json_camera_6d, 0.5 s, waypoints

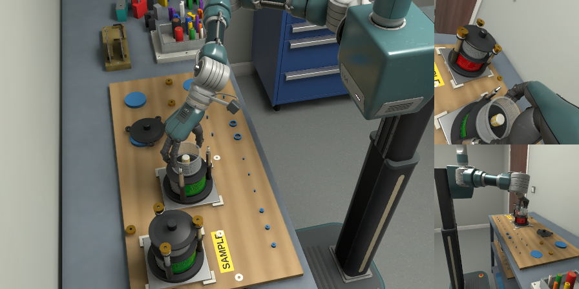R -82 21 1244, 0 68 74, -74 49 -46, 74, tips 15 3 125, 24 92 126, 6 92 125, -10 42 56, -22 41 51. Base. Camera 1088, 0 -68 -73
{"arm": {"position": [-0.082, 0.021, 1.244], "rotation": [0.669, 0.548, -0.501, -0.743, 0.490, -0.456], "gripper": 0.074, "thumb": [0.015, 0.003, 0.125], "index": [0.024, 0.092, 0.126], "middle": [0.006, 0.092, 0.125], "ring": [-0.010, 0.042, 0.056], "little": [-0.022, 0.041, 0.051]}, "base": [0.000, 0.000, 0.000]}

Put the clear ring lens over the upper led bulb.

{"arm": {"position": [-0.082, 0.023, 1.246], "rotation": [0.676, 0.545, -0.496, -0.737, 0.493, -0.463], "gripper": 0.060, "thumb": [0.015, 0.017, 0.125], "index": [0.024, 0.086, 0.126], "middle": [0.006, 0.083, 0.124], "ring": [-0.010, 0.042, 0.057], "little": [-0.020, 0.039, 0.052]}, "base": [-0.001, 0.001, 0.000]}
